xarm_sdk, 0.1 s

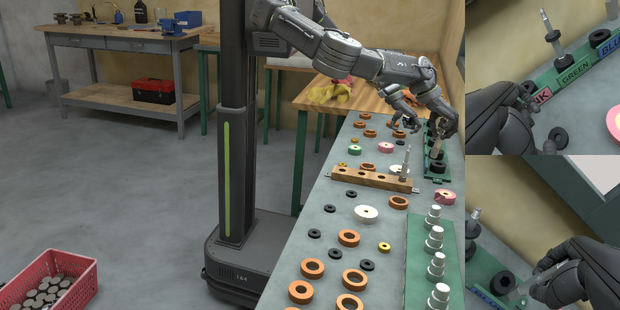R 591 -173 133, -1 0 -100, 100 -1 -1, 8, tips 13 30 104, 20 52 105, 4 48 104, -9 35 47, -18 35 43. L 504 44 42, -2 -21 -98, -100 9 0, 26, tips 13 -13 90, 14 -66 92, 6 -37 62, -8 -34 55, -18 -33 50. Base. Camera 442 -1351 563, -35 83 -43, 92 39 0
right.set_servo_cartesian([590.7, -172.9, 132.5, -179.6, 0.1, 89.7])
right.set_gripper_position(82)
right.move_thumb(12.7, 29.5, 103.9)
right.move_index(19.6, 51.9, 105.4)
right.move_middle(4.4, 47.9, 104.3)
right.move_ring(-8.6, 34.8, 47.2)
right.move_little(-18.1, 34.6, 42.9)
left.set_servo_cartesian([503.9, 43.8, 41.6, 179.9, -12.2, -95.2])
left.set_gripper_position(271)
left.move_thumb(12.8, -13.1, 90.4)
left.move_index(13.6, -66.2, 91.9)
left.move_middle(5.6, -36.6, 62.0)
left.move_ring(-7.9, -33.7, 55.0)
left.move_little(-18.1, -32.7, 49.9)
base.move(0.0, 0.0, 0.0)

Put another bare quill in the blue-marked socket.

right.set_servo_cartesian([610.4, -154.5, 122.3, -180.1, 0.0, 89.7])
right.set_gripper_position(0)
right.move_thumb(13.8, 41.6, 99.8)
right.move_index(18.5, 43.6, 102.8)
right.move_middle(4.8, 44.2, 102.4)
right.move_ring(-8.3, 34.5, 47.4)
right.move_little(-17.7, 34.6, 42.8)
left.set_servo_cartesian([503.9, 43.8, 41.7, 179.9, -12.2, -95.2])
left.set_gripper_position(273)
left.move_thumb(12.8, -13.1, 90.3)
left.move_index(13.6, -66.3, 91.9)
left.move_middle(5.6, -36.8, 61.6)
left.move_ring(-8.0, -34.1, 54.7)
left.move_little(-17.9, -32.8, 49.3)
base.move(-0.2, -0.1, 0.0)
